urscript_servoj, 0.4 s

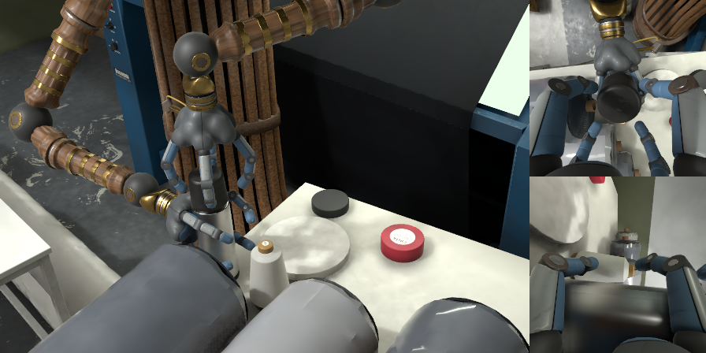R joints 85 43 -123 111 21 -4 58, 663 -71 129, 73 67 -14, 55 -45 71, 94, tips 0 -59 178, 55 0 178, 1 54 178, -54 -1 177. L joints 13 94 -98 95 -86 81 -108, 630 -106 269, 0 -2 -100, -98 17 -1, 106, tips 0 64 179, 59 -1 179, -2 -61 179, -63 0 179. Torso joints 481. Camera 1744 -166 1011, -82 13 -55, 20 98 -8
servoj([1.4835, 0.7435, -2.1461, 1.9458, 0.3680, -0.0657, 1.0126]) # right
rq_move(132) # right
set_thumb([0.000, -0.059, 0.178]) # right
set_index([0.055, 0.000, 0.178]) # right
set_middle([0.001, 0.054, 0.178]) # right
set_ring([-0.054, -0.001, 0.177]) # right
servoj([0.2288, 1.6474, -1.7021, 1.6651, -1.5084, 1.4081, -1.8884]) # left
rq_move(117) # left
set_thumb([0.000, 0.064, 0.179]) # left
set_index([0.059, -0.001, 0.179]) # left
set_middle([-0.002, -0.061, 0.179]) # left
set_ring([-0.063, 0.000, 0.179]) # left
set_torso([0.481])

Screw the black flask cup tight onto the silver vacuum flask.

servoj([1.5041, 0.7577, -2.1636, 1.9611, 0.3701, -0.0625, 1.0131]) # right
rq_move(62) # right
set_thumb([0.000, -0.087, 0.178]) # right
set_index([0.084, 0.000, 0.178]) # right
set_middle([0.000, 0.085, 0.179]) # right
set_ring([-0.085, 0.000, 0.178]) # right
servoj([0.2307, 1.6787, -1.6722, 1.6646, -1.4734, 1.4366, -1.8838]) # left
rq_move(111) # left
set_thumb([0.000, 0.066, 0.179]) # left
set_index([0.064, -0.001, 0.178]) # left
set_middle([0.000, -0.065, 0.179]) # left
set_ring([-0.065, 0.000, 0.179]) # left
